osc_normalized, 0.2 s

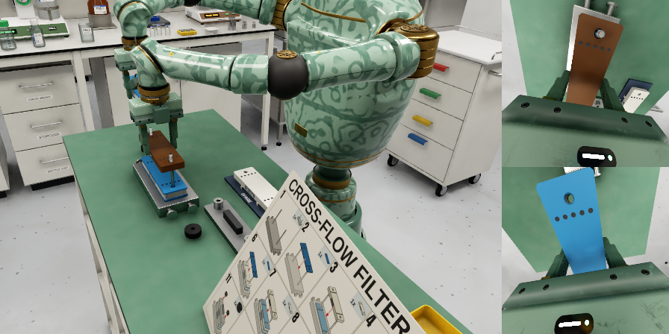R 539 -232 173, -1 1 -100, 100 -1 -1, 58. L 572 7 125, 0 1 -100, -100 1 0, 56. Base. Camera 818 851 591, -44 -74 -52, -87 49 3

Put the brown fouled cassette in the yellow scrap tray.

[0.000, 0.000, 0.000, 0.000, 0.000, 0.000, 0.14, 0.001, 0.002, 0.156, 0.000, 0.000, 0.000, 0.17, 0.000, 0.000, 0.000]
